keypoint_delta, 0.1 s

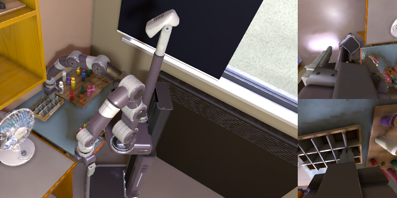R -426 1365 1267, 1 100 1, 36 -1 93, 3. L -79 1071 594, -1 100 -1, -68 -1 73, 94. Base. Camera 1426, 15 69 71, 98 -21 0

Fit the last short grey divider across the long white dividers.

R503513499500500505496500497 L499500500501500500501500500 B500500500
